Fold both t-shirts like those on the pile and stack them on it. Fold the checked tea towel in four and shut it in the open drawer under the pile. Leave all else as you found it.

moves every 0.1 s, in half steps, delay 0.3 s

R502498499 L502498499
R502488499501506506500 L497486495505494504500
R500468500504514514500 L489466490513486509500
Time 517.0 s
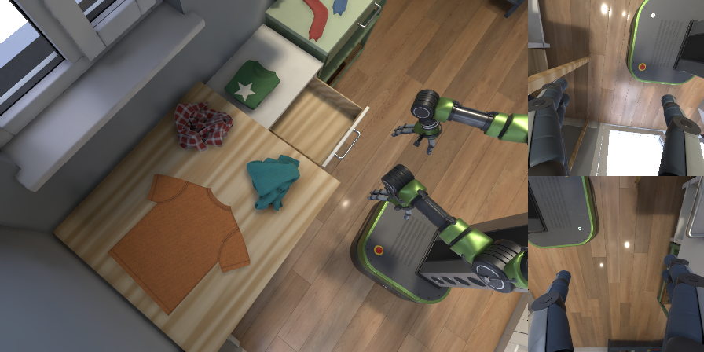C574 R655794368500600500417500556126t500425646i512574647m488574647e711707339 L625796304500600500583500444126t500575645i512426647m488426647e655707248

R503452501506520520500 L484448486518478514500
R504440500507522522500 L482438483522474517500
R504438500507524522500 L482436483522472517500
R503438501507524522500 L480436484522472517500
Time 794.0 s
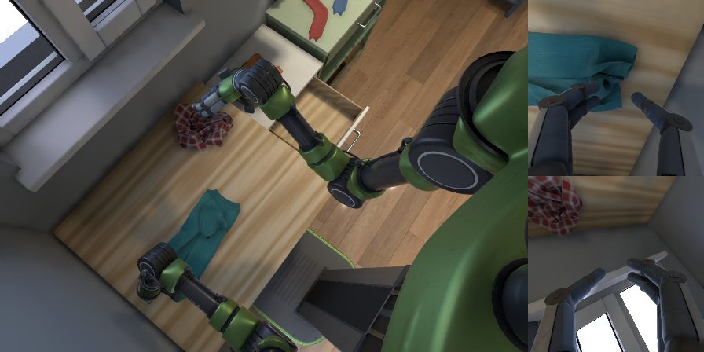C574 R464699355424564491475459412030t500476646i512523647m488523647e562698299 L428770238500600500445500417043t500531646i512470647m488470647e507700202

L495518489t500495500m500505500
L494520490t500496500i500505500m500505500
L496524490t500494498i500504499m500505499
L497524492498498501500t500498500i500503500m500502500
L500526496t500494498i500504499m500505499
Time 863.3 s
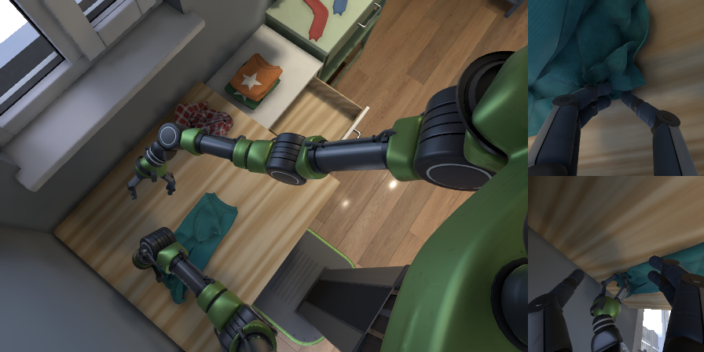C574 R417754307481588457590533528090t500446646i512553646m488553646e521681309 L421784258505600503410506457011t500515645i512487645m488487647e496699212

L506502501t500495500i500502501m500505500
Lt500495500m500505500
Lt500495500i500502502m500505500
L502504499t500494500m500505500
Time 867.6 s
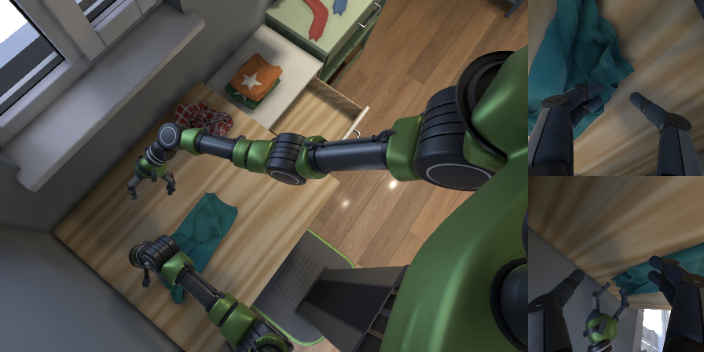C574 R417754307481588457590533528090t500446646i512553646m488553646e521681309 L421772257500600500400500502038t500528645i512474647m488473647e505700204

hold
L509506511500508500500m500501500
L514514519500514500500t500495499i500504499m500505499
L519526523502520499500t500497500i500503500m500502500
L516536518502522499500t500495499i500505499m500505499
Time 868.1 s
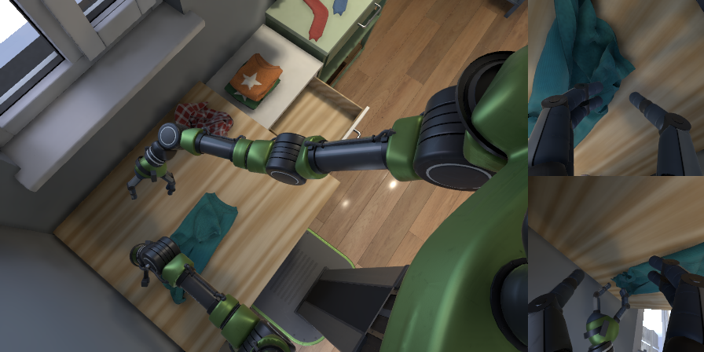C574 R417754307481588457590533528090t500446646i512553646m488553646e521681309 L421772257500600500400500508036t500528645i512474647m488474647e506700203

L512544511500520500500t500489497i500510498m500510498
L508546505500514500500t500500501i500500501m500499500
L506534501501508502500i500498501m500497501
Lt500506502
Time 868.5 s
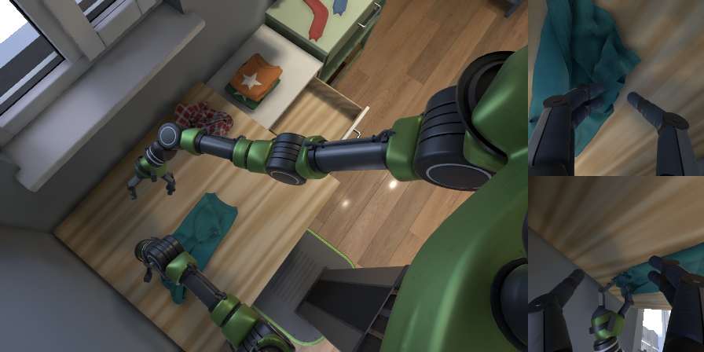C574 R417754307481588457590533528090t500446646i512553646m488553646e521681309 L424776261500600500402500518030t500524645i512477646m488477646e506700203

hold
L502498499500500500500i500498500
hold
hold
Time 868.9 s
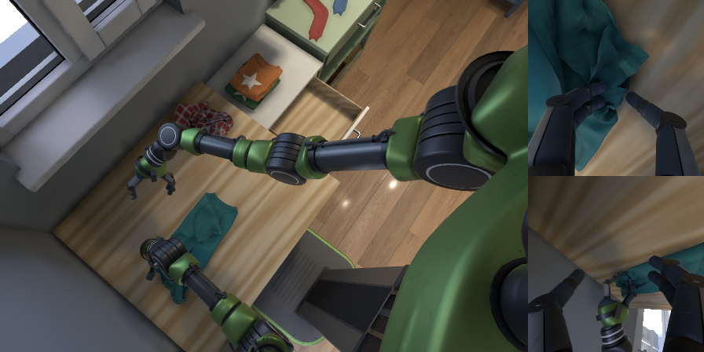C574 R417754307481588457590533528090t500446646i512553646m488553646e521681309 L425783261500600500403500524028t500523645i512478647m488478647e505700204

L500502500497500492500m500498500
L498506501496500486500
L498508501494500480500
L498508501496500479500
L500504500498500485500
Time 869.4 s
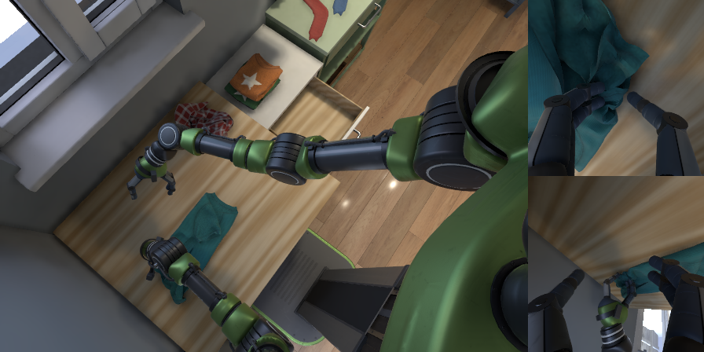C574 R417754307481588457590533528090t500446646i512553646m488553646e521681309 L425783261501600500403501524031t500524645i512476646m488477647e505700204

hold
hold
Lm500501500
hold
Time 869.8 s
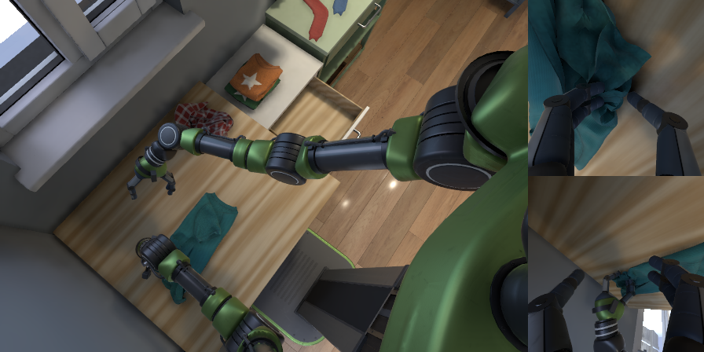C574 R417754307481588457590533528090t500446646i512553646m488553646e521681309 L424784261512599497404512524031t500524645i512476646m488476647e499699208

Lt500497500i500503500m500503500
Lt500495499i500504499m500504499
L503498501t500498500i500503500m500502500
Lt500495498i500504499m500504499
